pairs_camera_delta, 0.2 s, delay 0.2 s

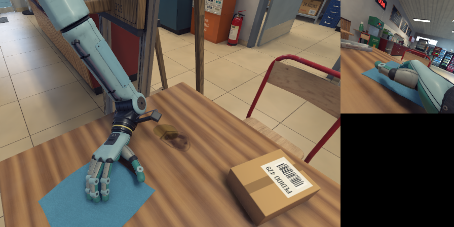R -137 188 501, 9 99 6, -42 10 -90, 38, tips 92 48 93, 21 96 125, 4 106 125, -13 109 121, -29 99 105. Camera 1213, 1 -74 -67

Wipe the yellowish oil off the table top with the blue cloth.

position x=+1 y=+12 z=+12 rotation rx=+0.0 ry=-0.1 rz=+0.0 grip=+1 thumb thumb_x=+0 thumb_y=-1 thumb_z=+0 ring ring_x=+0 ring_y=+0 ring_z=+0 little little_x=+0 little_y=+1 little_z=+0
